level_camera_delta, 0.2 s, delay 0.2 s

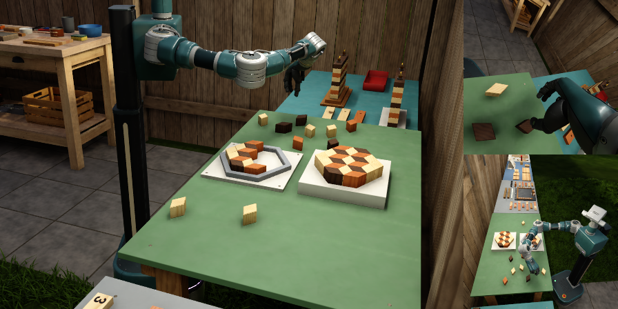R 245 514 1743, 0 100 0, -33 0 94, 44, tips 15 17 125, 23 76 126, 6 76 125, -10 40 66, -22 39 60. Base. Camera 650, 1 41 91, 100 -1 0

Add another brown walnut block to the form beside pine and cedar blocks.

R491517479500490500504t500498500i500502500m500503500r500500500l500501500 B500500500
